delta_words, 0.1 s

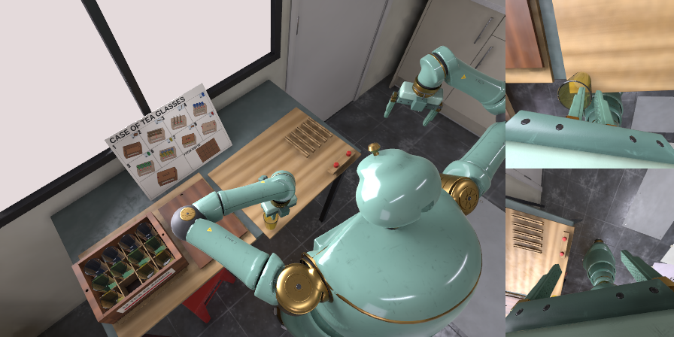R 463 750 638, -1 100 1, 95 1 -32, 110. L 38 983 405, -6 100 -3, 91 7 42, 18. Base. Camera 1066, -4 85 52, 100 5 0

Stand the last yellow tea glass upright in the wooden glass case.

R right 0 L up 1 near 1 cw 1 close 18 B500500500
